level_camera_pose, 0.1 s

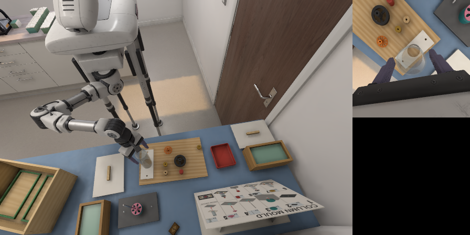R -218 766 290, 26 96 -13, -46 0 -89, 80. Base. Camera 932, -5 83 55, 100 5 0
R445692323526596487454500411080 B500500500

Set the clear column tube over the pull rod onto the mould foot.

R445692322526596487454500411042
